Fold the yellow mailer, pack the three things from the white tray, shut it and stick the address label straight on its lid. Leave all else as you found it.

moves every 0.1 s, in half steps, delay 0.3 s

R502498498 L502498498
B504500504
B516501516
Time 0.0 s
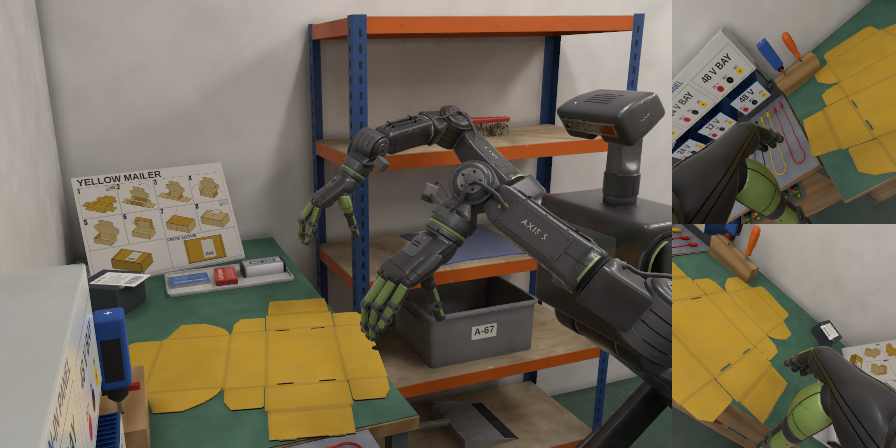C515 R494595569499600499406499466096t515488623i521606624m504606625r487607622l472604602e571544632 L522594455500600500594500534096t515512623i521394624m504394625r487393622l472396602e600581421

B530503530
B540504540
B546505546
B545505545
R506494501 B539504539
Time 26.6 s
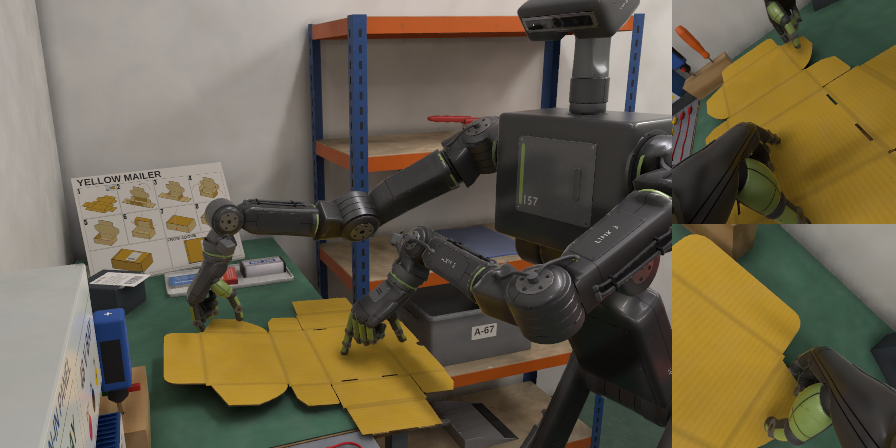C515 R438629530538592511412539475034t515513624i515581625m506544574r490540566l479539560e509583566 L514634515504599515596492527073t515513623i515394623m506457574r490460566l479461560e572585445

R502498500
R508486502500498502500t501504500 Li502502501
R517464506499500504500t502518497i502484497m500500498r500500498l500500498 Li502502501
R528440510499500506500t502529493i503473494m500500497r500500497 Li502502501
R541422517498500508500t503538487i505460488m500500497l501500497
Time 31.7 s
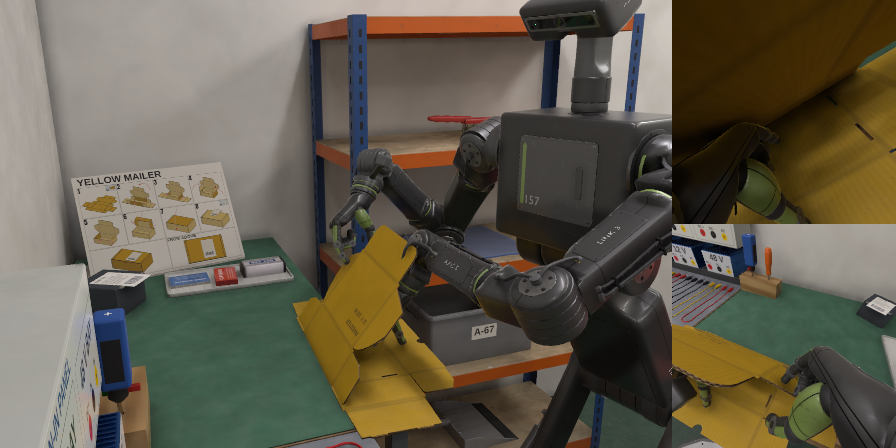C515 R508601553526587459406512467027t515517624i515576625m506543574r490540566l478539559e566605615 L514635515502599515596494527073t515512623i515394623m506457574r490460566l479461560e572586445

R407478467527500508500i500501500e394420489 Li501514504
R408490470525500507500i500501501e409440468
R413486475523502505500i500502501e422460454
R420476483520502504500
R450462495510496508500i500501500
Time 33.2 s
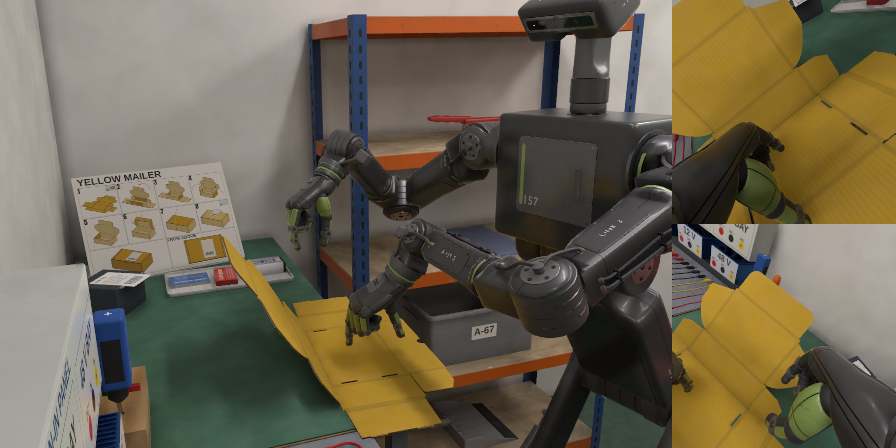C515 R485592545501598481415491448027t515517624i515576626m506543574r490540566l478539559e541589619 L513629513505599513599493508062t515508624i515406627m506457574r490460566l479461560e571580440

R569530505484474519500 L494498489497534503500i500500499m500500501r500500501
R569530505484476519500 L494498489497534503500i500496498r500500501l500500501
R567532504486476519500t500499500 L494498489500536502500t500500499i500500499e499478485
R567532504486474519500 L493500486500536502500t500497500i500503500e497476487
R567532504484474519500 L493498486497534503500t500496500i500504500
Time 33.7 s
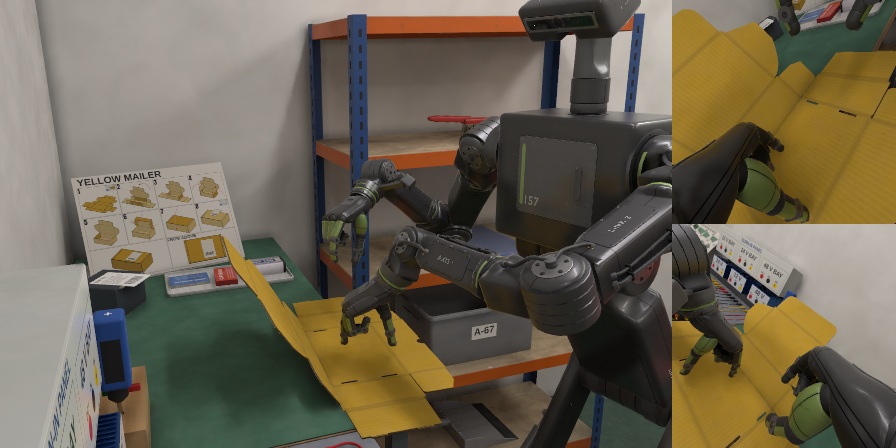C515 R503601546489593465433467433028t515517624i515577626m506543574r490540566l478539559e575605616 L510629510507599508597496476054t515501626i515407626m506457574r490460566l479461559e572576434

R565532504484476519500 L494498489497534503500t500496500i500504500
R565532504486476519500i500501500e580478479 L494498489497534503500t500496500i500504500
R566534506486474519500e567474486 L494498489499534504500i500504500
R566532506484474519500e554482477 L494498489499534504500t500496500i500504500
R549522502488480516500 L494498489498534502500i500504500
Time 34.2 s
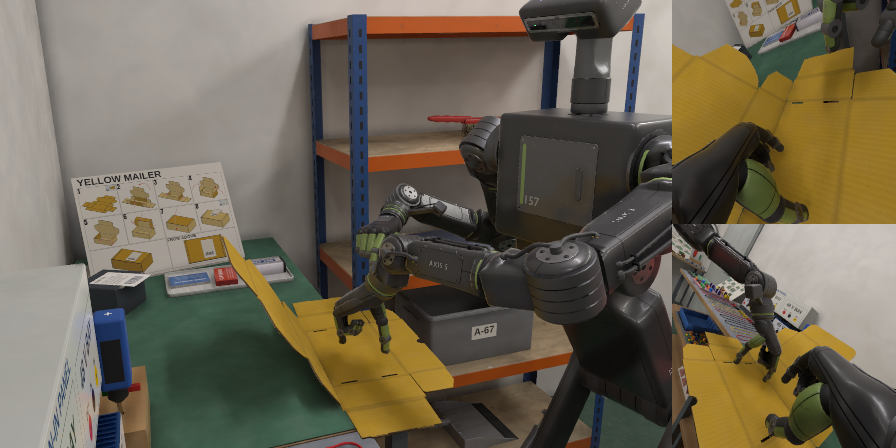C515 R521610547482583448458446428029t515516624i515577626m506543574r490540566l478539559e606606608 L508629507506600504583497445051t515499625i515409626m506457575r490460566l478461560e572571431

R521510498 L494498489498536502500t500496500i500504500
R504502499 L492498488497536503500t500497500i500504500
L492498488497534503500t500496500i500504500
L495498487497534503500t500491500i500505500
L495498487499536504500t500497500i500505500
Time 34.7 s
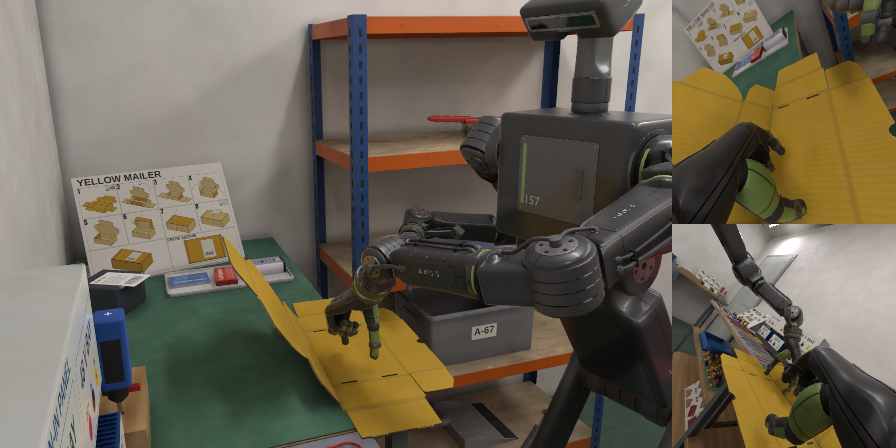C515 R534616548481574436479433429029t515516624i515578626m506543574r490540566l478539559e619602603 L506628503505600500561497421043t515494625i515415626m506457575r490460566l478461560e571570431

L498498491500526502500t500490499i501512499m500500499r500500499l501500499
Lt500498500i500501500m500500499r499500500l501500500
R502498498498500500500 Li500502500r500500501
Lt500501500i500495500m500500501r500500501
Li500498500
